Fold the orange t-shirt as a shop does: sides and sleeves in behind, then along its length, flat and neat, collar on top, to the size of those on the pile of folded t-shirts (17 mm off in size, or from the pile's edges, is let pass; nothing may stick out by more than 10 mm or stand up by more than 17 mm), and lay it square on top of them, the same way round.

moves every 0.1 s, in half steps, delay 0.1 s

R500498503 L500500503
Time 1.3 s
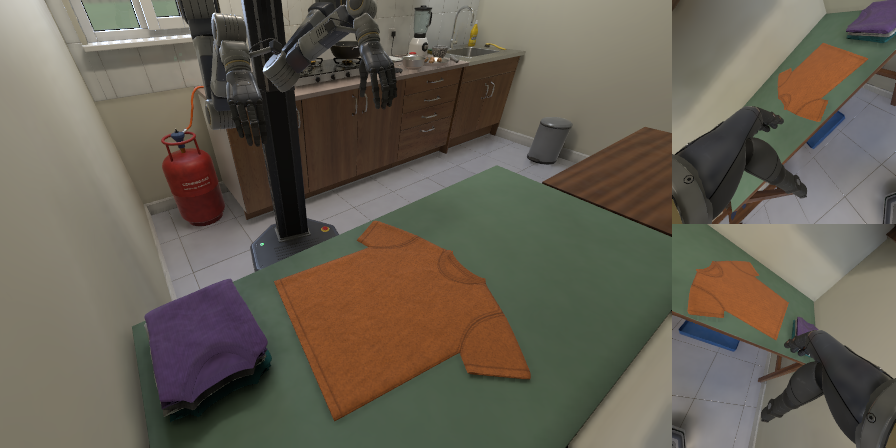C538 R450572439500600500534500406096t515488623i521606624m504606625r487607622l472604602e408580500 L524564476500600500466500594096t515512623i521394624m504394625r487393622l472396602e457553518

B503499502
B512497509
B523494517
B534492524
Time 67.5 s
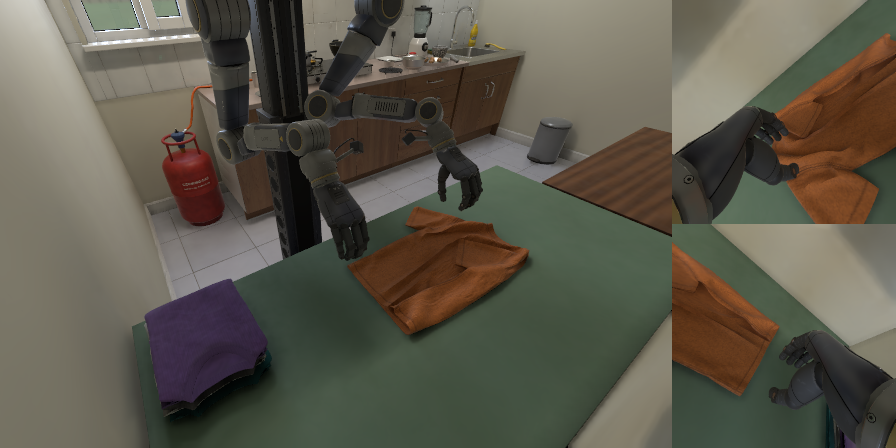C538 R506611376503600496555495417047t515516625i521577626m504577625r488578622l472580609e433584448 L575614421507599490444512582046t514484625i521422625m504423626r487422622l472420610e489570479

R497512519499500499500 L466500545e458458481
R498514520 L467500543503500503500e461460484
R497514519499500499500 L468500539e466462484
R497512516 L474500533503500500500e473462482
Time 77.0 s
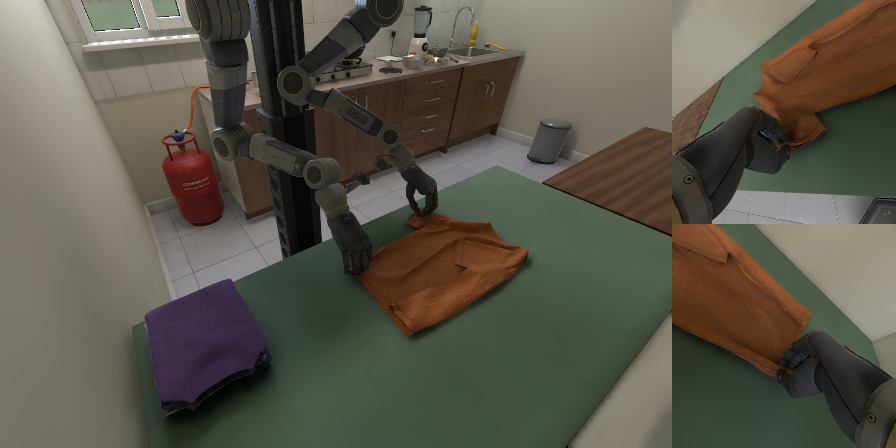C538 R512636385502600497556496417000t516546620i520559624m504561624r488560622l472562609e430583451 L560636440504600497419505559000t516453620i521440624m504439623r487440622l473438610e472556482

Rt505527484i500480492 L496508502t504475485i499520492m500507498r500502500
Rt505527483m501493497r500498500l500498500 Lt505474484i499521491l500502500
Rt505526483i497480491m501492497r500498500 L496506502m500507498r500502500
Rm501491497r500498500l501498500 Lt505474484i500523491m500507497l500502500
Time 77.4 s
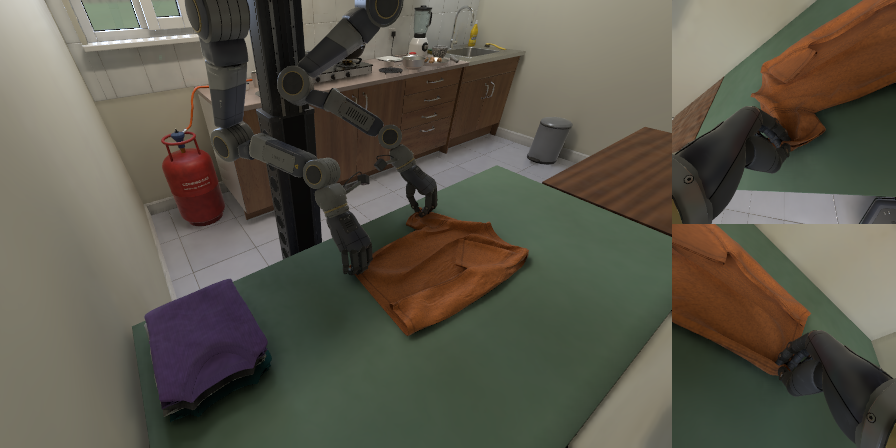C538 R511636385502600497556496417000t515550619i525557624m504559623r488557622l472559609e430583451 L560636440503600497419504559000t515451619i520439624m504441623r487442622l473440610e472556482

R500506506501500501500t505525484i494482492 Lm501507497
Rr500499500 Lt507473483m501508497r500501500
Rr500499500l500499500 Lr500502500l500501500
Rt505525484m500490496r500499500 Li503524490
Rl500499500
Ri493483492m500489496r500499500
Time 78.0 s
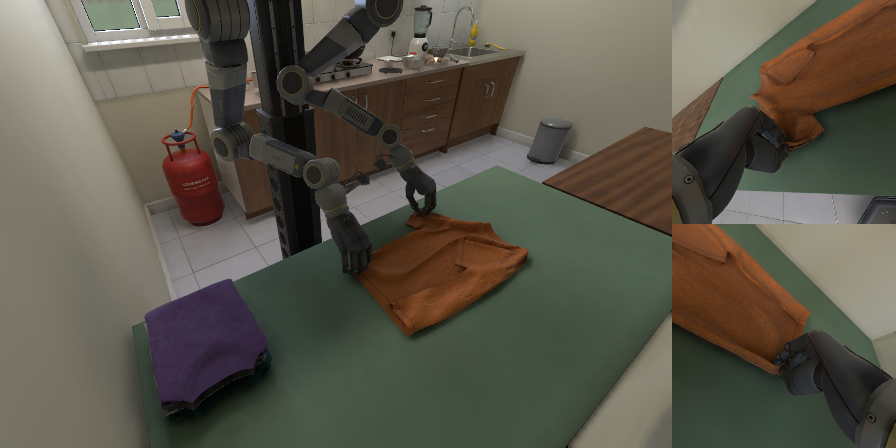C538 R511636385502600497556497417000t515552618i527554624m504559624r488555622l473557609e430583450 L560636439503600497419504559000t514451619i517439625m503442623r487444622l473442610e472556482

Rl500499500
hold
Rt506525484i491486494r500499500
Rl500499500
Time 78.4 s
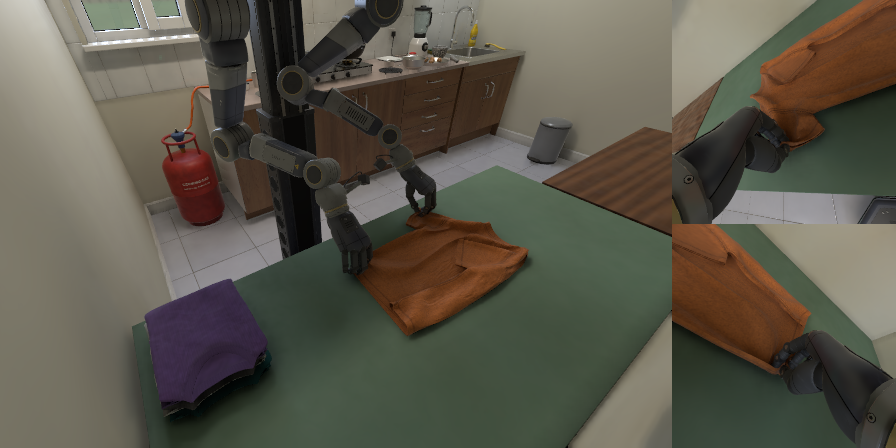C538 R512636385502600497556497417000t514553618i528552623m503559624r488554622l472556609e430583450 L560636439503600497419504559000t514451619i517439625m503442624r487445622l473442610e472556482

Ri494483492m502488496
Ri499480490
Rt510525484i500480490
Rm502486494
R499508501r500499500
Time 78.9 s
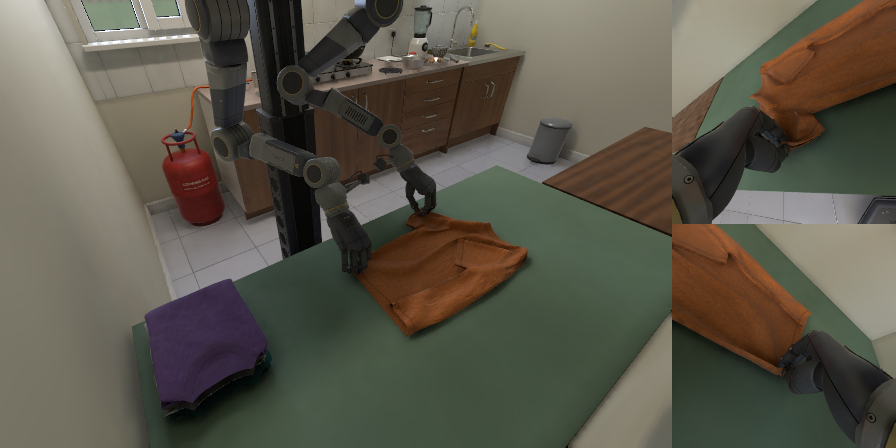C538 R511636385502600497556497417000t510553618i521554624m503561625r488553622l472555609e430583451 L560636439503600497419504559000t514451619i517439625m503442624r487445622l473442610e472556482

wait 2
R499506501 L500504506501502501500
R499504501 L500500506e501498493
R497498503 L502494504501504501500e498494487
R496492504 L502486504501506501500t506472483l500501500e499496492
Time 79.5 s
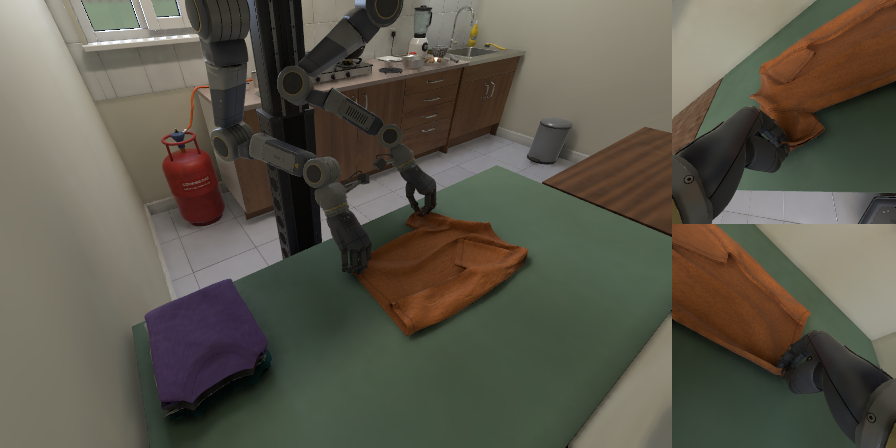C538 R511636385501600497556497417000t510553618i521554624m503561625r488553622l472555609e430583451 L560636440503600497420504560000t514451620i517439625m503442624r487445622l473442610e472556482

R495486506 L503476505501508501500e499496499
R495482506 L502472507500510500500e499496499
R495480506 L502472507500510500500t507472482i502525490m501509496
R495480506 L502474507501508501500r500501500
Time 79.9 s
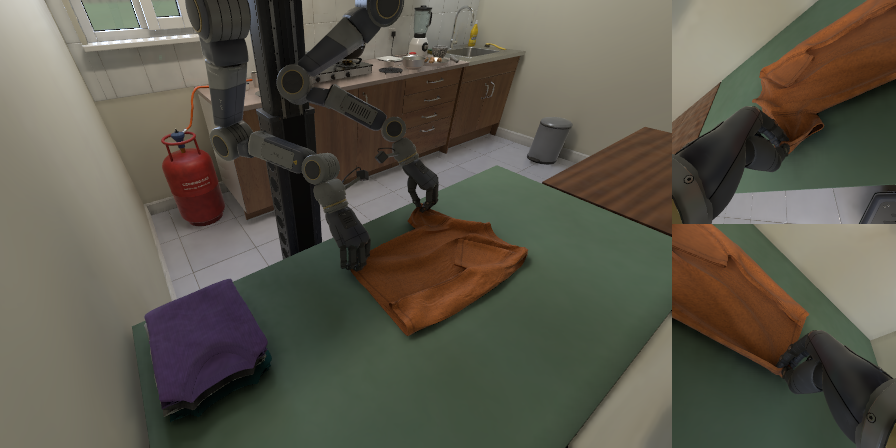C538 R511633386501600498556497417000t510553618i521555624m503561626r488552622l472555609e429582452 L560631441502600498424503565000t514451620i517439625m503442624r487445622l472443610e471555481

R495480506 L503472505500508500500i500526489m501509496l500501500e501498496
R495482506 L502472507500510500500t503472482m501508497r500502500e500496494
R495482506 L502474507500508500500e501498493
R495482506 L503474508500508500500e501500493
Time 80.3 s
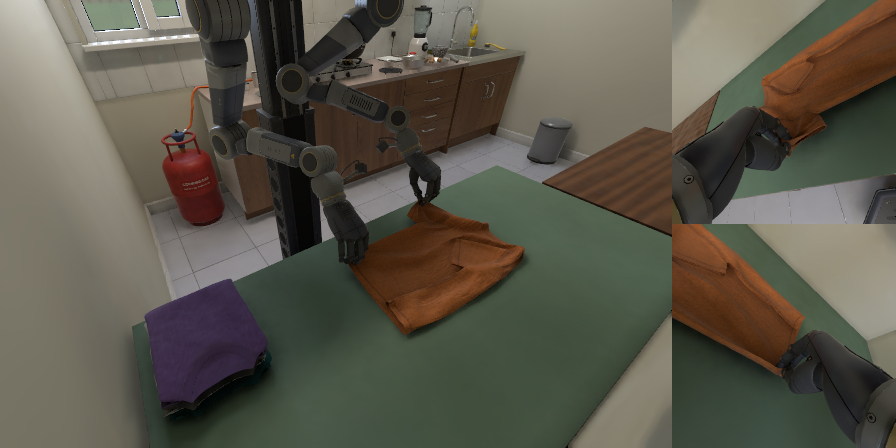C538 R509629387501600498556497417000t510553618i521555624m503561626r488552622l472555609e428582453 L561625442502600499429502570000t517449620i523439626m504445623r487446622l472444610e471555480

R495480506 L503472508499508501500l500501500e501500493
R493482505 L502472507499508501500i497527488e502498491
R495484503 L502478507500508500500e502498491
R496488504 L502482507500508500500e502498489
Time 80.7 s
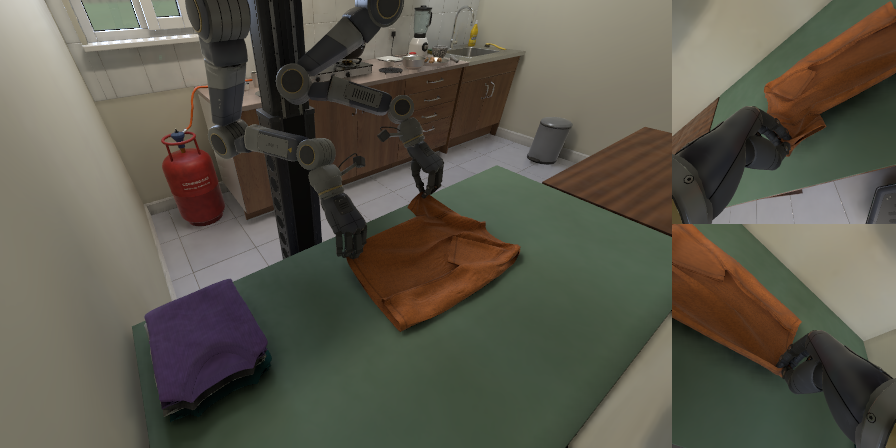C538 R508625388501600498556497417000t510553618i521555624m503561626r488552622l472555609e427582453 L562619443502600498433502574000t516449620i522439626m504444623r487447622l472445610e471554479

R496490504 L502484507e502496486
R496492504 L502490504500502500500e500496484
L500496503500502500500e501498490
hold
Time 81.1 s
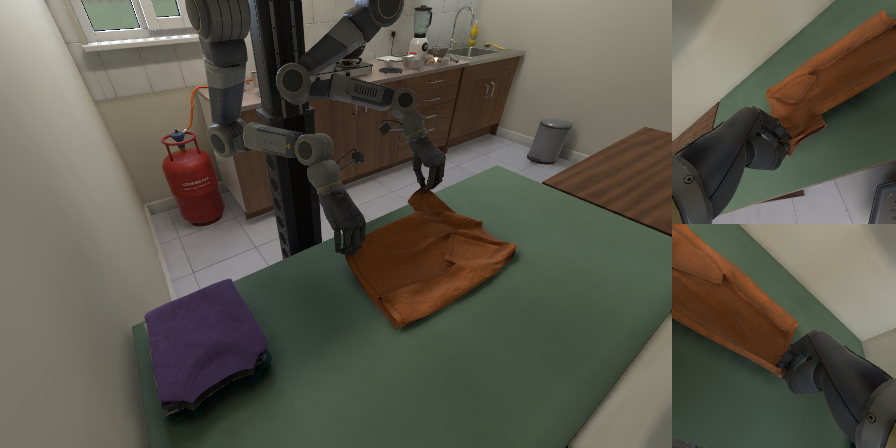C538 R508623388501600498556497417000t510553618i521555624m503561626r488552622l472555609e427581454 L562616444501600498436502577000t516449620i522439626m504445623r487447622l472445610e472553476

hold
hold
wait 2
R500500500 L501496499e502496489
R501500499 L505494494500502500500e507496477
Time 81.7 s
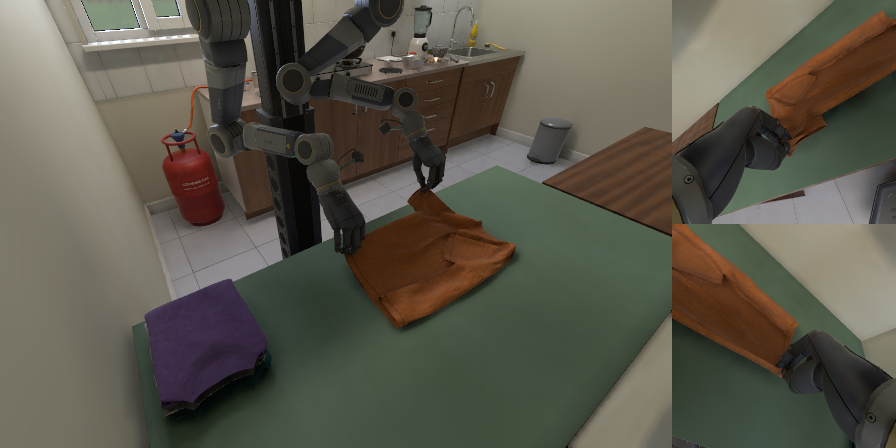C538 R508623388501600498556497417000t510553618i521555624m503561626r488552622l472555609e427581454 L562616444502600498436502577000t516449620i522439626m504445623r487447622l472445610e472553475

R503502497501502501500 L509492487501504501500e512498471
R503502497503502503500 L512488481503504503500e518502468
R504502496503500503500 L516486476503506503500e522508469
R505502491504500501500 L518486473503508503500
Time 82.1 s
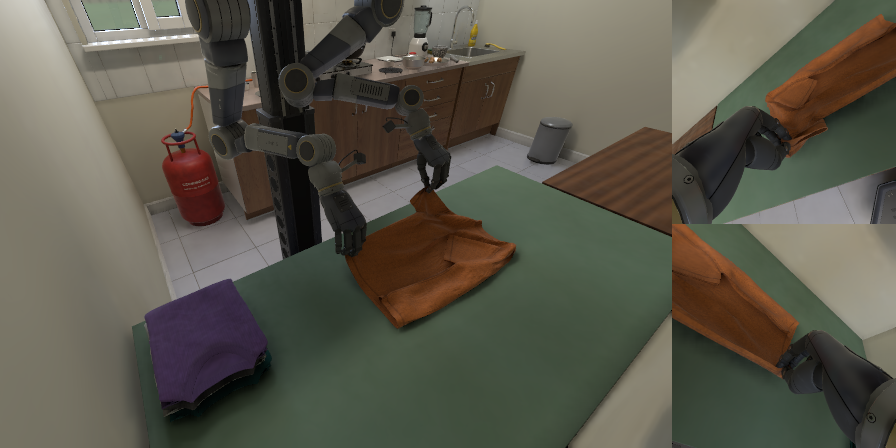C538 R508623387500600499555499417000t510553618i521555624m503561626r488552622l472555609e428582453 L564614440500600500438500579000t516449620i522439626m504445623r487447622l472445610e474553469

R505502491504500501500 L520488472503508503500
R505504491503500503500 L520490472503508503500
R505504494504500504500 L520492472503506503500e532526494
R505502491 L518496471503506503500e534526495
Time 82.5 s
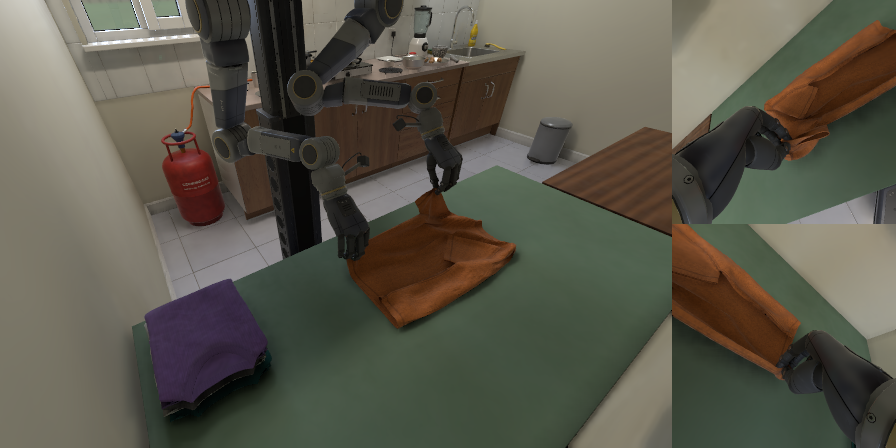C538 R509624385498600503555503417000t510553618i521555624m503561626r488552622l472555609e431583450 L569612433498600503443497582000t516449620i522439626m504445623r487447622l472445610e481556464

R505502491503500503500 L518500471503508503500
R506502490503500503500 L521502470503508503500
R508502488503500503500 L521502468504508501500
R506502490503500503500 L519502469506508502500
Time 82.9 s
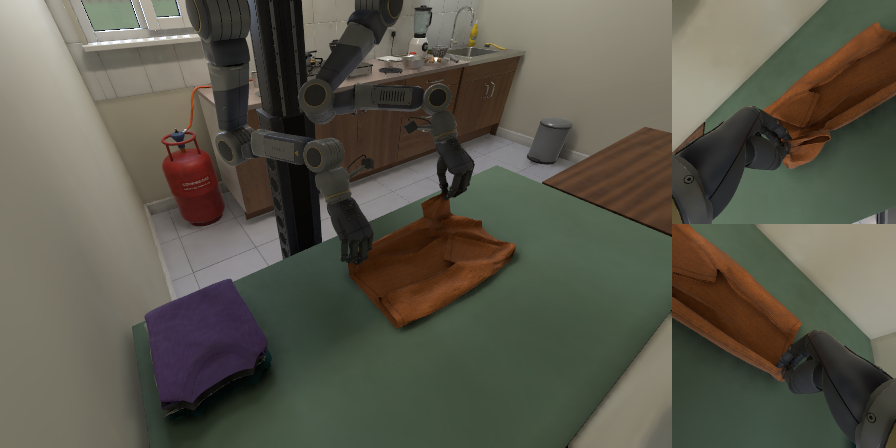C538 R511625383496600505555506417000t510553618i521555624m503561626r488552622l472555609e434584446 L573612426496600506448493585000t516449620i522439626m504445623r487447622l472445610e488561461

R505502491504500501500 L519500469504508504500
R505502491504500501500 L521502470503508503500
R506502490503500503500 L520502472503508503500
R507502493503500503500 L518504471503508503500
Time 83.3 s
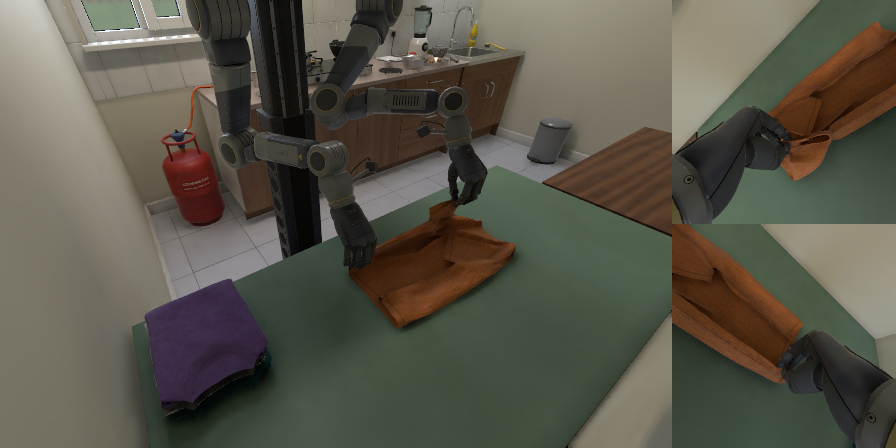C538 R512626380495599508555510417000t510553618i521555624m503561626r488552622l472555609e437584443 L577612419494599511454488588000t516449620i522439626m504445623r487447622l472445610e496563457

R507504493503500503500 L518506471504508501500
R504506493503500503500 L518510473504508501500
R504504493503500503500 L517516475504508501500
R504506493503500503500 L515520474504508501500e530492478
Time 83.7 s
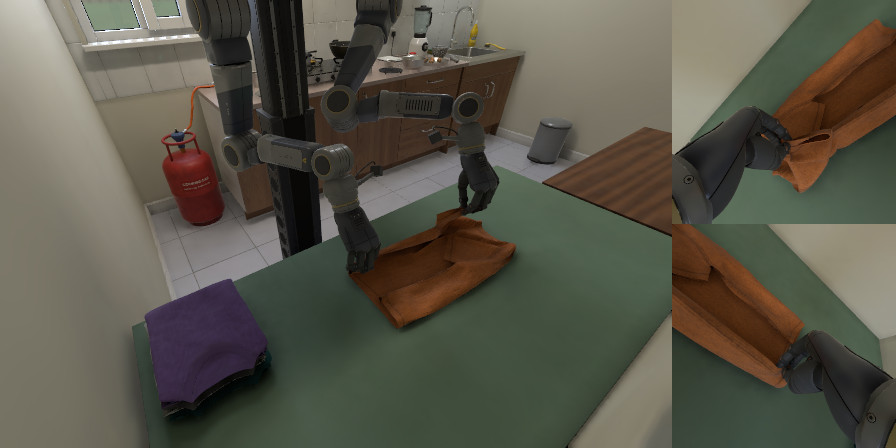C538 R513627378492599511555513418000t510553618i521555624m503561626r488552622l472555609e439585440 L582615413493599515459484590000t516449620i522439626m504445623r487447622l472445610e503563452

R505506494503500503500 L515522474504508501500
R505506494503500503500 L517522475503508503500
R504506496503500503500 L514524478503510503500
R502508494 L514524478504510501500
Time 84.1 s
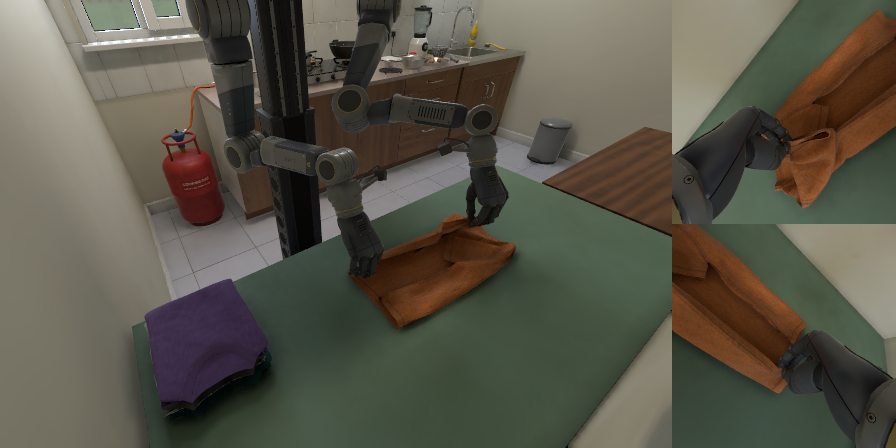C538 R515629377490599514555517418000t510553618i521555624m503561626r488552622l472555609e442584437 L585620407492598519466480592000t516449620i522439626m504445623r487447622l472445610e510562448

R502508494503500500500 L513526479503508500500
R504508496504500501500 L513526482503506500500
R504510496 L512528484504506501500
R504512496501500501500 L509528484504508501500
